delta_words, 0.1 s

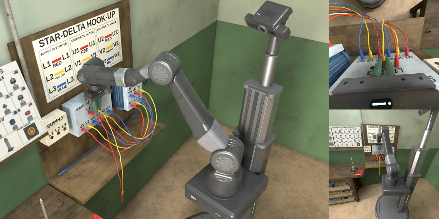R -317 866 1251, -6 100 4, -56 0 -83, 12. Base. Camera 1903, 0 57 82, 100 0 0

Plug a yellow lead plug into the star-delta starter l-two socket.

R left 2 away 1 tipleft 1 open 14 B500500500
